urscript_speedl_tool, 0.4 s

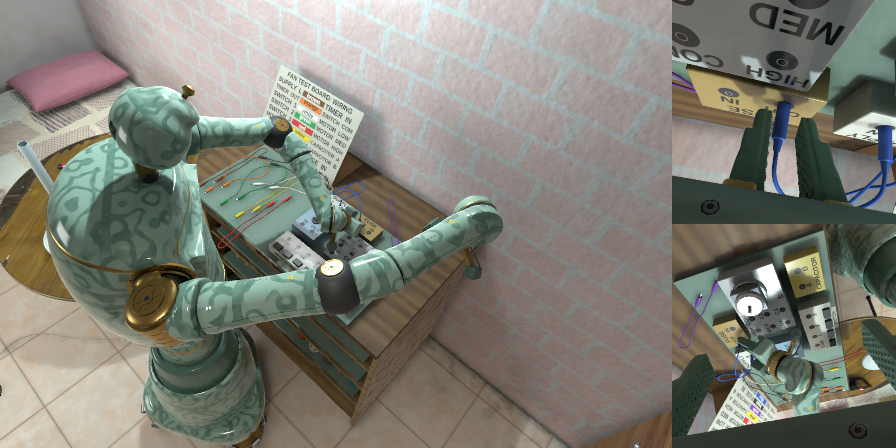R 248 770 557, -27 92 28, -73 -1 -68, 110. L 144 1072 890, 45 71 54, -77 0 64, 20. Base. Camera 1948, 6 77 63, 100 -7 0

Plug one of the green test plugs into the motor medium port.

speedl(in_tool([0.000, 0.000, 0.000, 0.00, 0.00, 0.00]), a=5) # right
rq_move(0) # right
speedl(in_tool([-0.089, 0.041, -0.148, 0.02, 0.46, -0.01]), a=5) # left
rq_move(210) # left
set_base([0.000, 0.000, 0.000])
